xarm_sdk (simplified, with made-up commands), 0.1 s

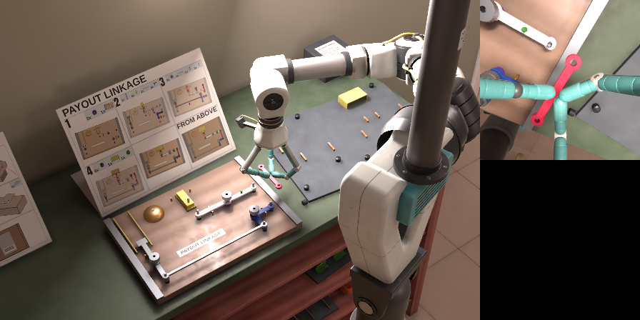R 443 -197 68, 0 0 -100, -31 -95 0, 2, tips 0 -12 166, 4 3 166, -5 3 166. Base. Camera -371 800 1395, 49 -53 -70, -76 -65 -4
arm.set_servo_cartesian([442.7, -196.7, 68.1, 179.9, 0.0, -18.1])
arm.set_gripper_position(12)
arm.move_thumb(0.0, -12.4, 165.6)
arm.move_index(3.9, 3.0, 166.4)
arm.move_middle(-4.5, 3.1, 166.1)
base.move(0.0, 0.0, 0.0)

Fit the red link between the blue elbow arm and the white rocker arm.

arm.set_servo_cartesian([448.4, -169.2, 47.9, 180.0, -0.2, -16.9])
arm.set_gripper_position(17)
arm.move_thumb(0.0, 0.6, 158.4)
arm.move_index(-10.8, -6.2, 155.6)
arm.move_middle(9.9, -6.0, 155.6)
base.move(0.0, -0.1, 0.0)
